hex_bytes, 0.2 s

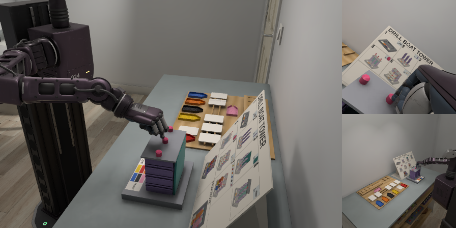R -23 431 685, 38 92 1, 90 -37 -23, 0, tips 18 37 68, 14 41 105, 5 37 62, -9 34 55, -18 33 50. Base. Camera 1419, 1 47 88, 100 -1 0

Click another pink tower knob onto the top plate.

80B8157C7800800800FFF800800800800800800800800800800800800800800800800800800
